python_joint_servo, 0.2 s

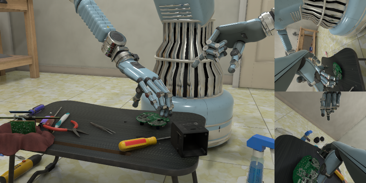R joints 101 29 -110 80 -13 -4 86, 561 162 317, 5 1 -100, 13 99 1, 108, tips 16 23 126, 25 155 127, 7 155 127, -11 156 122, -28 156 103. L joints 88 106 -116 101 12 52 -19, 475 315 450, 64 -18 -75, 30 95 3, 71, tips 16 -25 127, 17 -155 127, 7 -69 82, -9 -64 75, -21 -61 65. Torso joints 14. Camera 1192 593 561, -77 -59 -25, -61 79 0
right.servo_j([1.757, 0.514, -1.922, 1.402, -0.233, -0.063, 1.500])
right.gripper.move(0.108)
right.move_thumb(0.016, 0.023, 0.126)
right.move_index(0.025, 0.155, 0.127)
right.move_middle(0.007, 0.155, 0.127)
right.move_ring(-0.011, 0.156, 0.122)
right.move_little(-0.028, 0.156, 0.103)
left.servo_j([1.539, 1.844, -2.023, 1.761, 0.207, 0.910, -0.328])
left.gripper.move(0.071)
left.move_thumb(0.016, -0.025, 0.127)
left.move_index(0.017, -0.155, 0.127)
left.move_middle(0.007, -0.069, 0.082)
left.move_ring(-0.009, -0.064, 0.075)
left.move_little(-0.021, -0.061, 0.065)
torso.move(0.014)

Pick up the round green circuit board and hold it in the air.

right.servo_j([1.728, 0.500, -1.907, 1.365, -0.245, -0.048, 1.488])
left.servo_j([1.532, 1.845, -2.019, 1.773, 0.214, 0.904, -0.371])
left.gripper.move(0.061)
left.move_thumb(0.016, -0.031, 0.129)
left.move_index(0.017, -0.142, 0.127)
left.move_middle(0.007, -0.070, 0.082)
left.move_ring(-0.010, -0.063, 0.072)
left.move_little(-0.020, -0.061, 0.063)
